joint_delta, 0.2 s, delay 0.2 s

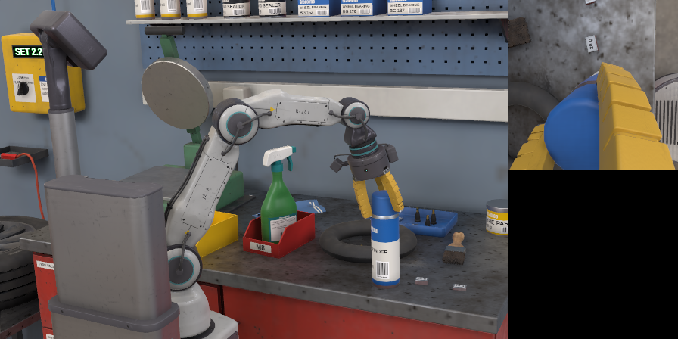R joints 49 21 78 63 30, 383 -371 1088, 20 -23 -95, -97 -21 -15, 62. Torso joints 425. Camera -1217 -929 1630, 84 47 -25, 48 -88 -5

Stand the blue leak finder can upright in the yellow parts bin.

R498495461541502476
